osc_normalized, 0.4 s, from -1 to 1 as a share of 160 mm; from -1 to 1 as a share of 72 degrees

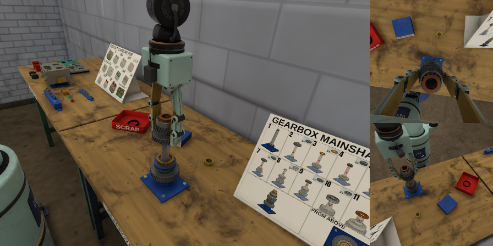R 511 -174 218, 0 0 -100, 0 -100 0, 85. Camera 168 -640 578, 58 65 -50, 76 -64 5

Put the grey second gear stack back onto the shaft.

[-0.002, 0.001, -0.313, 0.000, 0.000, 0.000, 0.14]
